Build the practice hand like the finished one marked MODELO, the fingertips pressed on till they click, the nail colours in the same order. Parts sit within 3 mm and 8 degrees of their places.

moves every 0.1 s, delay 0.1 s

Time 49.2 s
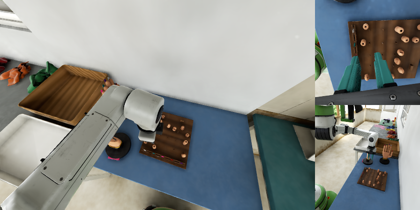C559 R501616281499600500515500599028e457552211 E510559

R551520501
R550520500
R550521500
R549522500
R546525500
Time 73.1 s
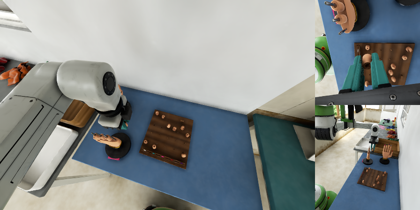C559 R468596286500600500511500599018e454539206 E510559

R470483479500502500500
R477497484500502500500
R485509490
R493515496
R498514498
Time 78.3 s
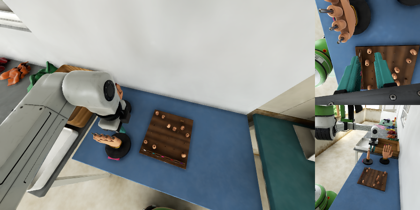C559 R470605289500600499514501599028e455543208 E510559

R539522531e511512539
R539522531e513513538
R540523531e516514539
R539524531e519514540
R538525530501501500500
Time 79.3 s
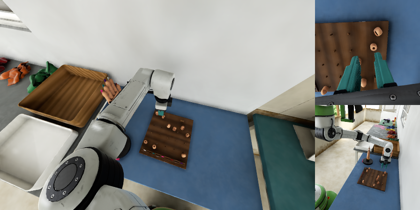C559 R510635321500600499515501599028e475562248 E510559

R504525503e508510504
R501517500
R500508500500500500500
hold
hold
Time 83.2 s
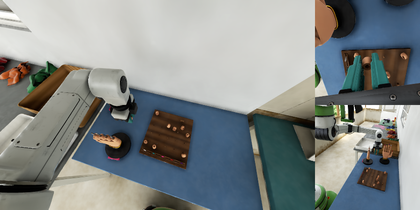C559 R467609297500600500515500599018e456544215 E510559

R460469478e493479476
R460469478500499500500e494478477
R460470478
R461474478
R464481480
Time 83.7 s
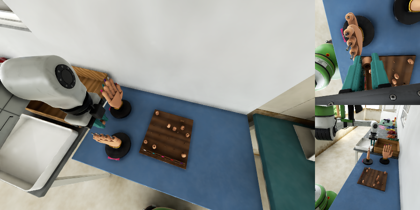C559 R446593285500600501514499599018e453535203 E510559

R473496484
R482508490
R491515495
R497514498
R500509500
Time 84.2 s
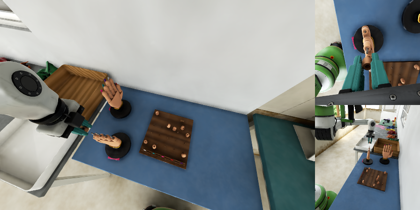C559 R438596280500600500514500599018e453536199 E510559

hold
hold
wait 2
R501507500
R501514499499500500500e501505500
R501515499e501505501
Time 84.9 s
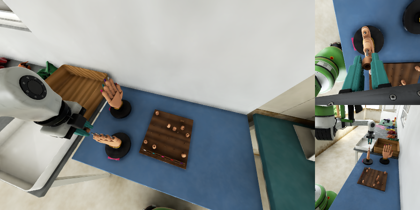C559 R438598280500600500514500599018e453538199 E510559

R500512500e501505500
R500514500e501508500
R500515500e501508501
R500514500e501507501
R500512500e501506500
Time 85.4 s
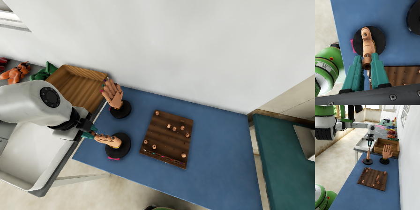C559 R438606280500600499514501599018e454541200 E510559

R501508500e501505499
Re500500500
hold
hold
R500500500500500499510
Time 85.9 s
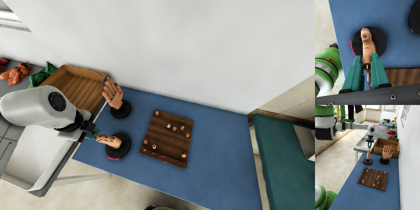C559 R438609280500600500514500599018e454542200 E510559

hold
R500499500500500500500
hold
hold
R500500499
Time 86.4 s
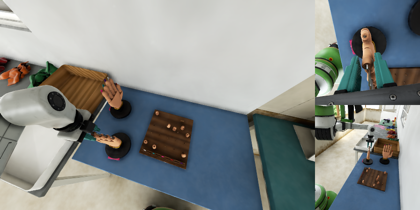C559 R438609280500600500514500599028e454543200 E510559

hold
hold
hold
R500488500
R502477500501500500500
R510472500501497500500
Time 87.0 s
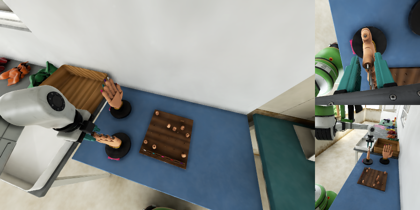C559 R438606280500600500514500599028e454540199 E510559

R520475499500494500500
R536485497500489500500
R549497496500484500500e500500493
R556507495500482500500
R557511495500483500500
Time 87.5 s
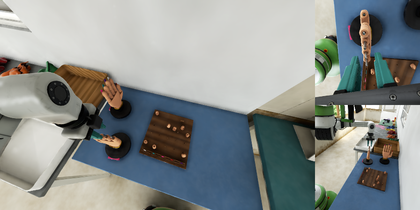C559 R455599279500600501496499600028e454539196 E510559

R556515495500483499500
R555518496500483499500e503516508
R552524496499484499500
R547530496499485500500
R541538497500487500500
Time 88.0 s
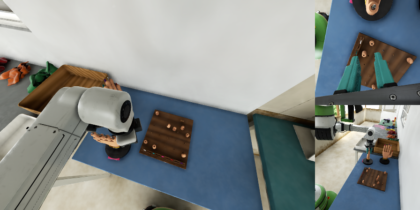C559 R483609277500600500466500594028e455549200 E510559

R534545498500489500500
R525550498500492499500
R517551498500495499500
R509546499500497500500e510524501
R505539500e508518501
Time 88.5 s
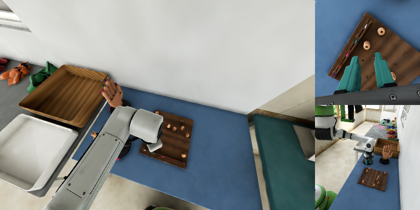C559 R497633276501600500452500588028e461566202 E510559

R502528500e506512500
R500519499e504508499
R499509500
R500503500
hold
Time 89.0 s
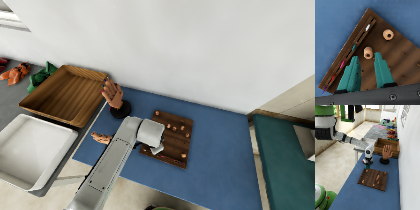C559 R498645276500600500452500588028e463570202 E510559

hold
hold
R500506500
R500513501
R500517501
R499516500
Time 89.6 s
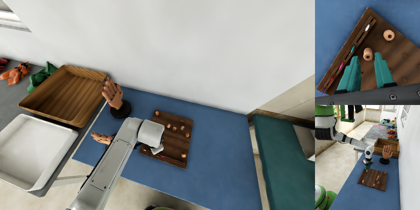C559 R498648276500600500452500588028e464571203 E510559

R500514500
R500511500
hold
hold
hold
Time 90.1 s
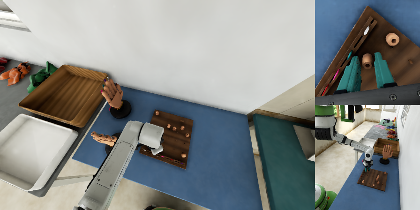C559 R498654276500600500452500588028e465574203 E510559

R500500500500499500482
hold
hold
hold
hold
hold
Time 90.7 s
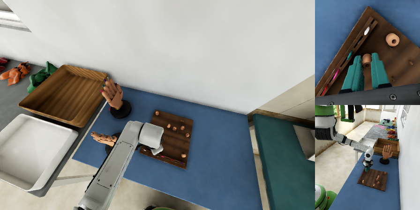C559 R498654276500600500451500587018e466574203 E510559

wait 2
R500489500
R500478500
R498464500500501501500
R495455500500502500500
R490450500500504500500
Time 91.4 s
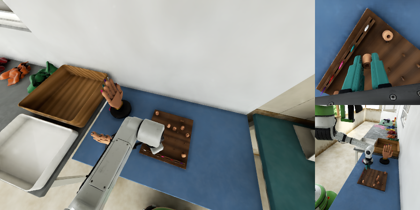C559 R497641276500600500452499588018e462567202 E510559

R485450501500505500500
R479452501500507500500
R474454501500509500500
R470456502500511500500
R467459503500512500500e491467493
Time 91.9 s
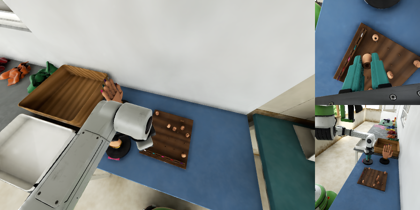C559 R485615277500600501465499594018e456552199 E510559

R463462502500513500500
R461464502500514500500
R460465503500514500500
R459467503500514500500
R458468502500515500500
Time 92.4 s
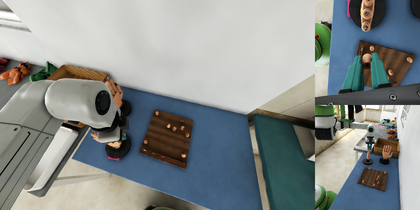C559 R467598278500600501487499599018e454540196 E510559

R459470502500515500500e498477499
R461475502500514501500
R466482503500512501500
R475496502500509500500
R483509501500506500500
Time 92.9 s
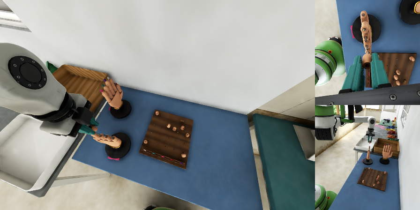C559 R446586279501600500513499599018e453530197 E510559

R492516500
R498514500
R500508500
hold
hold
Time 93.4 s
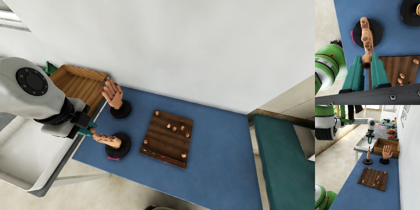C559 R444591279500600500515499599018e453534197 E510559

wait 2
R500508500
R500515500
R500516500
R500514500
R500517500e501507501
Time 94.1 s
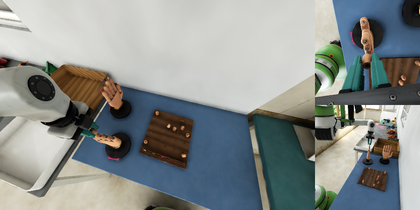C559 R444597279500600500515500599018e453537197 E510559

R500520500e501508501
R501520500e501508502
R501517500
R500508500500500500500
hold
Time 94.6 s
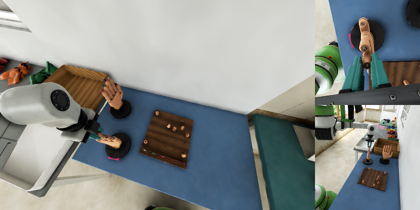C559 R444606279500600500515500599018e454541197 E510559

hold
R500500500500500500510
hold
hold
hold
hold
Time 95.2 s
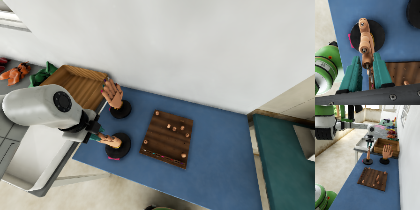C559 R444607279501600500515500599028e454541198 E510559

hold
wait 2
R500489499
R502478500
R508474501
R517479502
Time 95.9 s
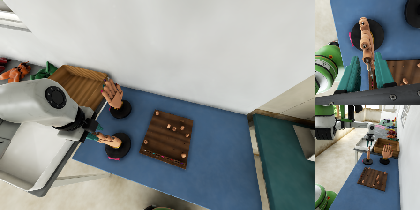C559 R445600280500600500515500599028e453538197 E510559

R532491504
R545503505e500501506
R552514506
R552518506
R551520507
